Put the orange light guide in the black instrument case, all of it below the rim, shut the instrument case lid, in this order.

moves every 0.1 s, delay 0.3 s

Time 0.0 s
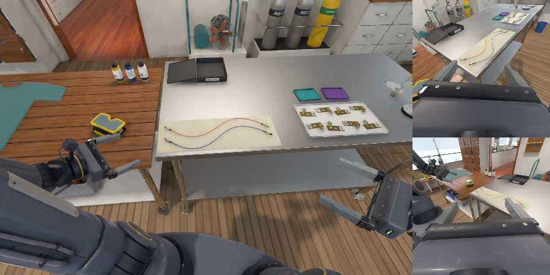C551 R571599300427519565566498575110e571532228 L438624338566536566565517426110e426535270 E512551

hold
B501498500
B503493500
R501500500 B506486500
L502499500 B509479500
B512473500
B515467500
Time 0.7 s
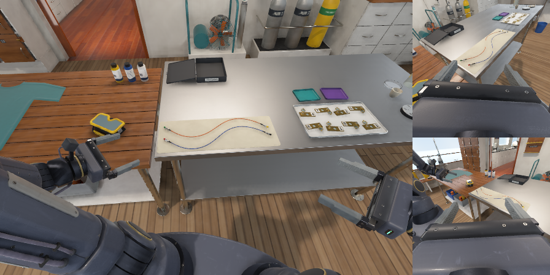C551 R571599300427519565566498575110e572532229 L438624338566536566565517426110e427535270 E512551

B518460501
B521454501
B522450500
B524445500
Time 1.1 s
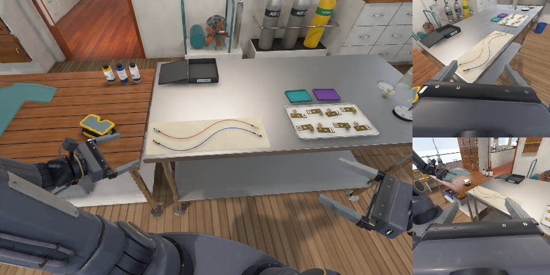C551 R571599300427519565566498575110e572532229 L438624338566536566565517426110e426535270 E512551

B526441500
B528438501
B528437501
R499499499 B529433501
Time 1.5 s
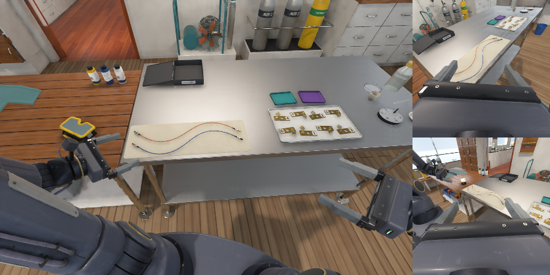C551 R571599300427519565566498575110e569532228 L438624338566536566565517426110e423535269 E512551

B530432500
B530432500
B530433500
B529434501
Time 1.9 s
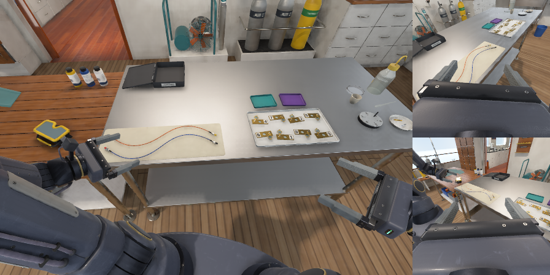C551 R571599300427519565566498575110e568532228 L438624338566536566565517426110e422535269 E512551

B528436501
B526440500
B525444500
B524447500
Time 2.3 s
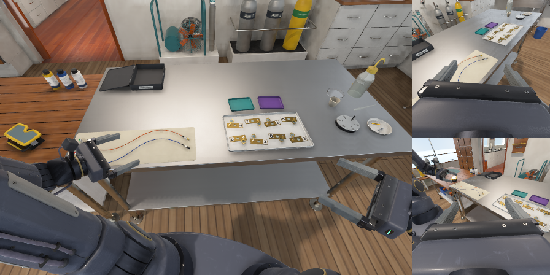C551 R571599299426519565566498575110e567532228 L438624338566536566565517426110e422535269 E512551

B522452500
B520455501
B516463501
B514468500
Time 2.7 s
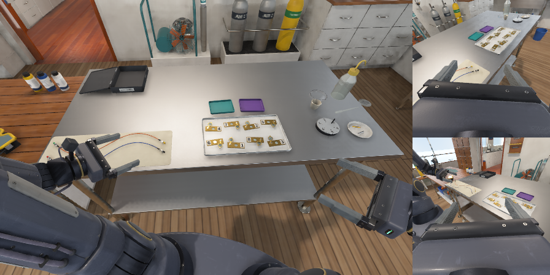C551 R571599300426519565566498575110e568532228 L438624338566536566565517426110e423535269 E512551

B511475500
B508482500
B505488500
hold
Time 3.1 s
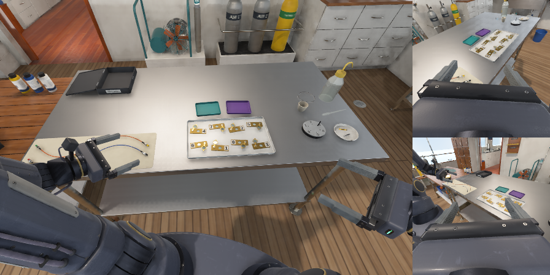C551 R571599300426519565566498575110e569532228 L438623338566536566565517426110e424535269 E512551

hold
hold
hold
hold
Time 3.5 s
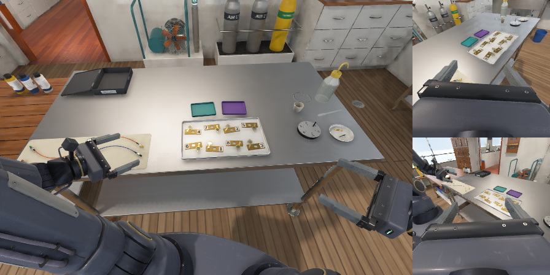C551 R571599300426519565566498575110e571532228 L438623338566536566565517426110e425535270 E512551

E502499
E518495
E547486
E581476
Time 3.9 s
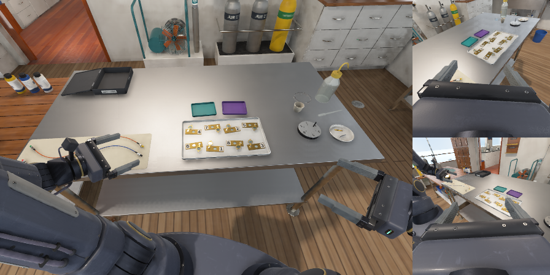C551 R571599300427519565566498575110e571532228 L438624338566536566565517426110e426535270 E512551

E609468
E623463
E620464
E598471
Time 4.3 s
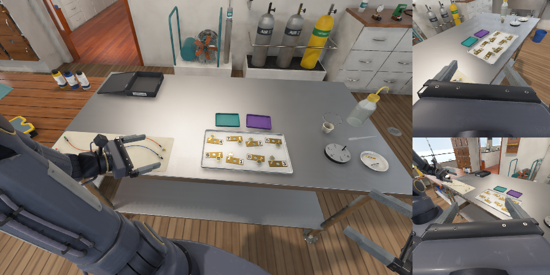C548 R584601282442519579580498560110e569533213 L462625348578536551548517414110e436536283 E524547

E563482
hold
hold
hold
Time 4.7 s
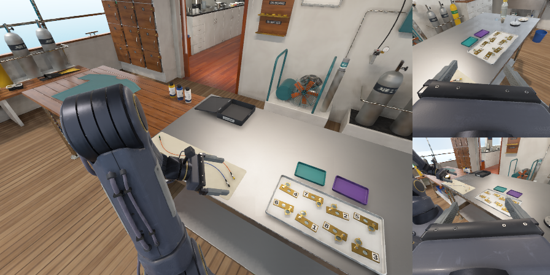C540 R599604236485519597599498516110e554536181 L521628350593536509503517402110e468539305 E552539

hold
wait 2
L501502503499498501500
L502506506497497503500
L504511511495495505500
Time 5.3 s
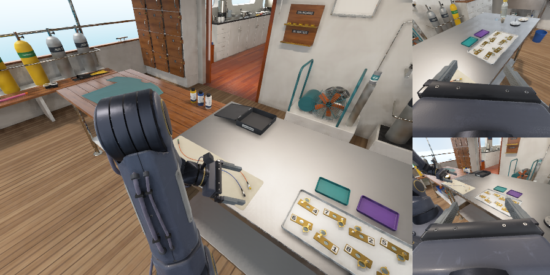C538 R600604229492519598600498509110e551537177 L530628348593536503496517402110e474540307 E556538

L505514515493492506500
L507518518491490507500
L507520520490488509496
L507520521490487509500
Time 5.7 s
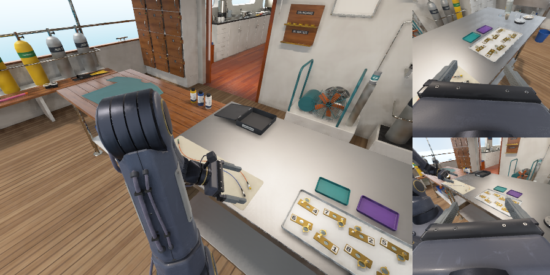C538 R600604229492519598600498509110e551537177 L531632352591541506501512401110e474540309 E556538

L507520521490487508491
L507519520491487508500
L507518519491486508485
L507517518491485508500
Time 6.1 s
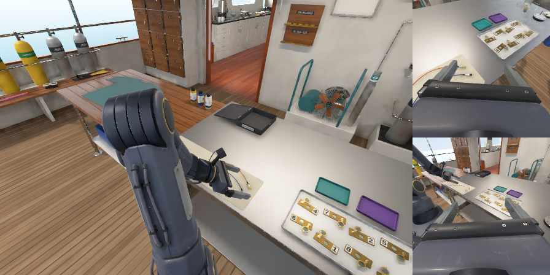C538 R600604229492519598600498509110e551537177 L534639359585552513515500401110e474542313 E556538

L507516517492485507491
L506515516493485507500
L506515514493485507492
L506513514493484506500
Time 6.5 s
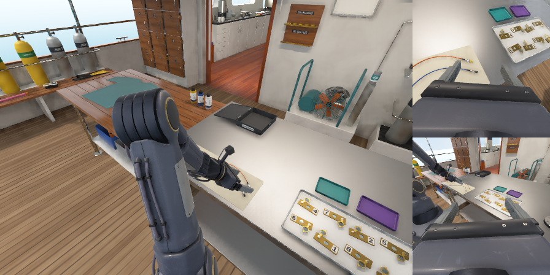C538 R600604229492519598600498509110e551537177 L538648369573565522538488408087e475544318 E556538

L505512513494484506491
L505512512495483506500
L505511511495483506491
L504510509495483506500e503508512
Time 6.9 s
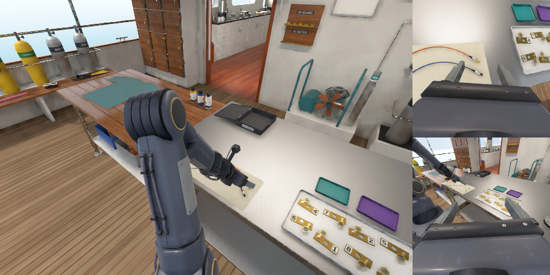C538 R600604229492519598600498509110e551537177 L540655375561574530559483421070e477547323 E556538

L504509508496483505492e495512516
L503508507497483505500e495513516
L504505507498483504492
L504504504498482504500
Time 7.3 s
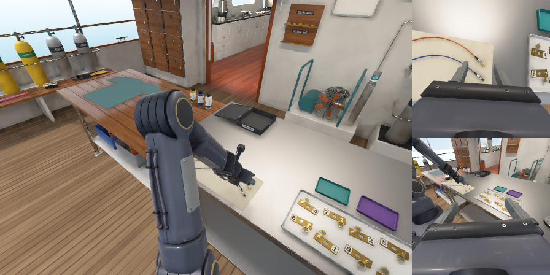C538 R600604229492519598600498509110e551537177 L543660380545581537578484440052e480549328 E556538

L504504503499482505495
L503503502500483505500
L503502500500483504497
L503500499501482504500
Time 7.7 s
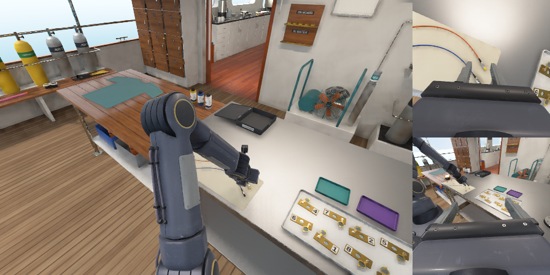C538 R600604229492519598600498509110e551537177 L544663383530585544592488462038e480553334 E556538

L503499497502482504500
L503498495503482504500
L502496495504483503500
L502496494504485503500
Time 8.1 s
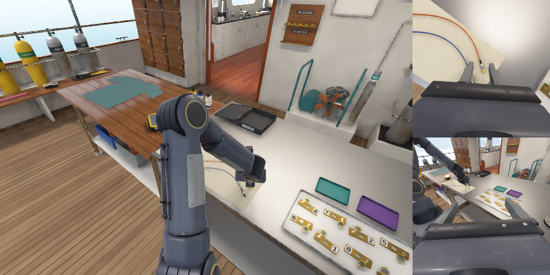C538 R600604229492519598600498509110e551537177 L546664383512586550599494488035e487556338 E556538

L502496494503487503500
L501496495502490502500
L500497496502493501500
hold
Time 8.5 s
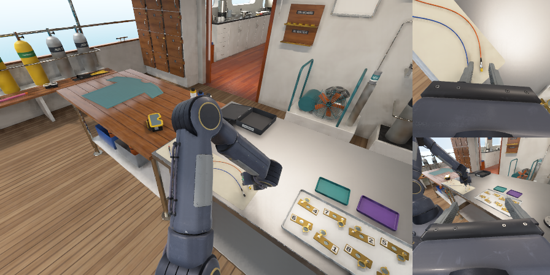C538 R600604229492519598600498509110e550537177 L547662381495583555599499511035e495558340 E556538

hold
hold
hold
hold
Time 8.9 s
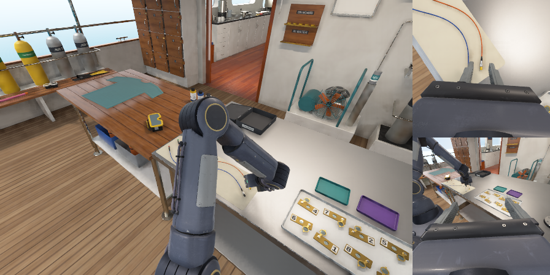C538 R600604229492519598600498509110e550537177 L548662380489582556598500520035e498559340 E556538

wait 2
L499505502500499500500
L499513505
L498519508500499500500
L498521508500499500500e506516514
L498518506
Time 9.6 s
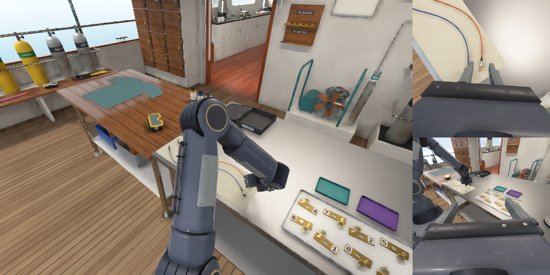C538 R600604229492519598600498509110e551537177 L548663380488582556598500520035e499560341 E556538

L499513504
hold
L499501500
hold
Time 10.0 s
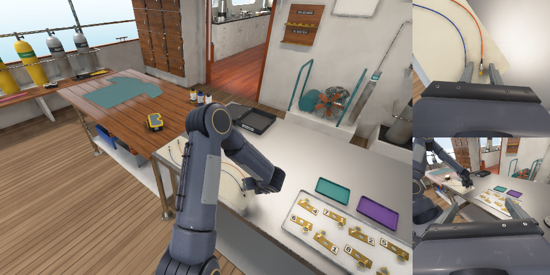C538 R600604228492519598600498509110e551537177 L547672383488582556598500522035e501566346 E556538

L499500499500500500465
hold
hold
hold
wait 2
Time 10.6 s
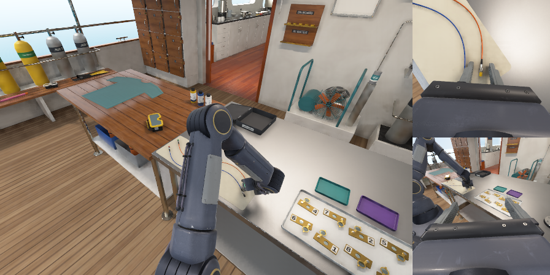C538 R600604229492519598600498509110e551537177 L547673384488582556598500521034e502567347 E556538

hold
hold
hold
hold
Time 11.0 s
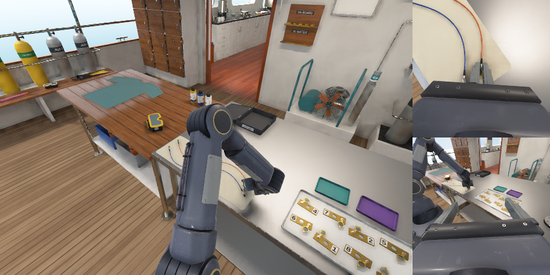C538 R600604229492519598600498509110e551537177 L547673384488582556598500521006e502567347 E556538

L499491500
L499482500
L499468501
L498459502501500500500
L497449504
L496444505501499501500
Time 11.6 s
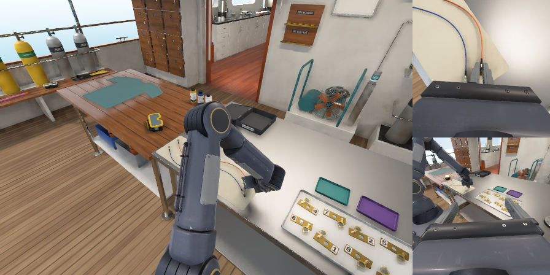C538 R600604228492519598600498509110e551537177 L547668384488582556598500521006e501565345 E556538

L495443505502499501500
L495443505
L495443505502499500500
L495442506
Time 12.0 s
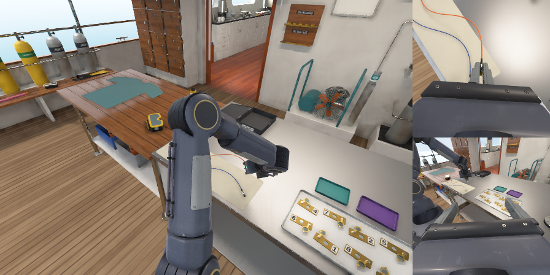C538 R600604229492519598600498509110e551537177 L546646386487581557598500522006e493554336 E556538

L495442506
L496443505502500501500
L496442505
L495443506502499501500
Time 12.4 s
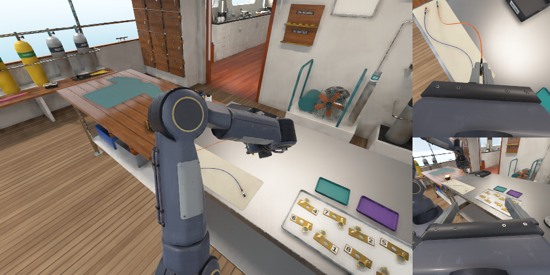C538 R600604229492519598600498509110e551537177 L544622388486580559597500523006e486547325 E556538

L494442506502499500500
L495442505
L495444505502499501500e499501500
L495443506
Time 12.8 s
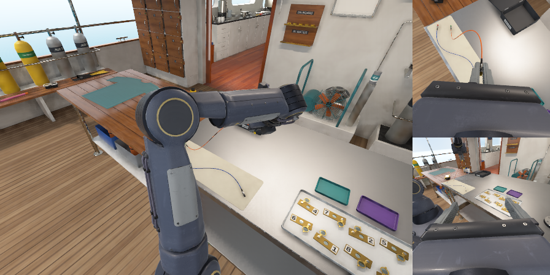C538 R600604229492519598600498509110e551537177 L542598391485578561597500523006e483543319 E556538

L494444507502499501500
L492443509503500500500
L487446513503499501500
L481451519504499501500
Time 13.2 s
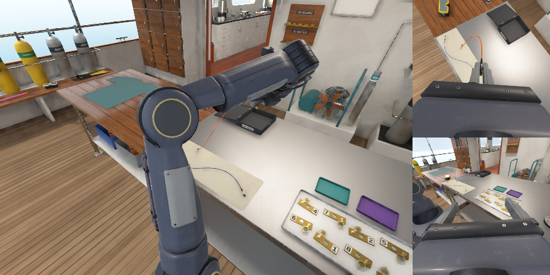C538 R600604229492519598600498509110e551537177 L540574393484577562597500524006e483543318 E556538

L474458527505498501500
L468466532506498501500
L468478532506498502500
L470486529505499502500
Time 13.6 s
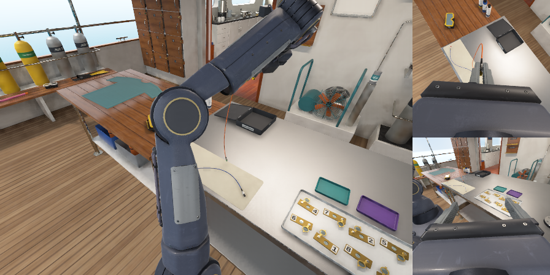C538 R600604229492519598600498509110e551537177 L534552400483574565597500525006e487544321 E556538

L478493521504499501500
L485496513
L492498506
L497498501501500500500
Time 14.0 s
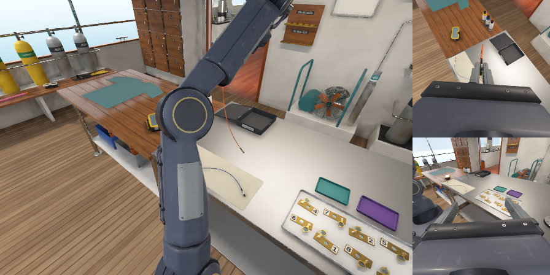C538 R600604229492519598600498509110e551537177 L522543413480570569596500527006e489546324 E556538

hold
hold
hold
hold
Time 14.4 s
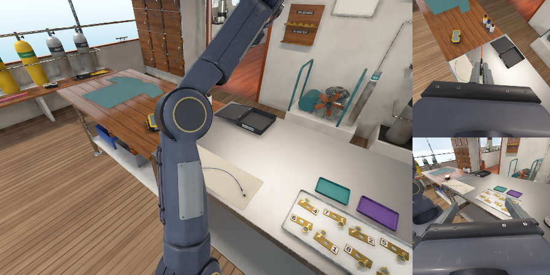C538 R600604229492519598600498509110e551537177 L519543415480568570596500527006e489546325 E556538

hold
hold
hold
hold
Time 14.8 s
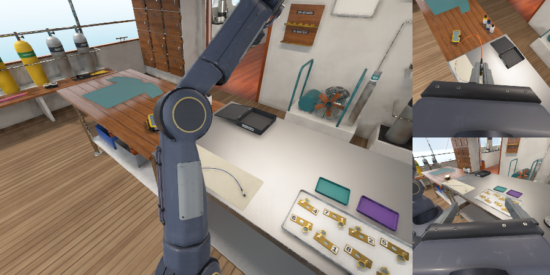C538 R600604229492519598600498509110e551537177 L519543415480568570596500528006e489546325 E556538

hold
B498503497
B496509491
L498500499 B492517484
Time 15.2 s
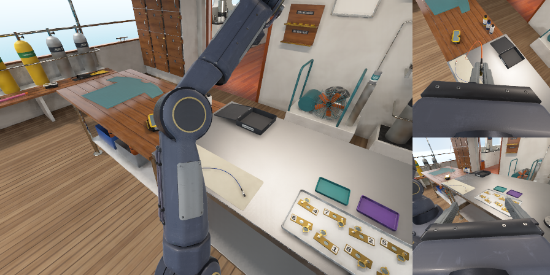C538 R600604229492519598600498509110e551537177 L519543415480568570596500528006e489546325 E556538

B489525477
B486532470
B484538464
B481545457
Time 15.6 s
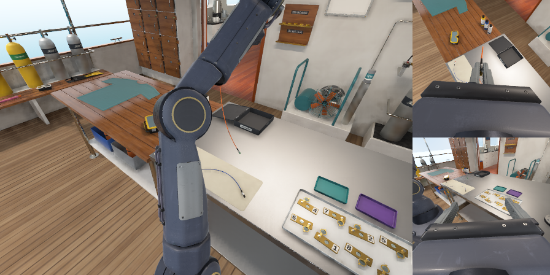C538 R599604229492519598600498509110e552537177 L519543415480568570596500527006e488546324 E556538

B479550453
B477556447
B476558445
B474561442
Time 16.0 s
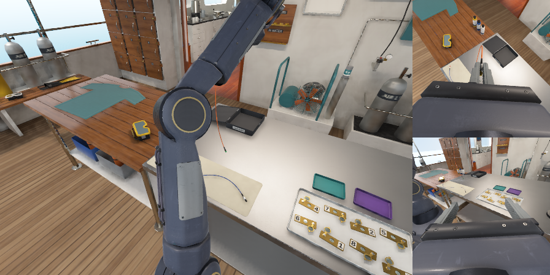C538 R599604229492519598600498509110e554537177 L519543415480568570596500528006e489546323 E556538

B473565438
B473567437
B473569436
L498500501 B473567437
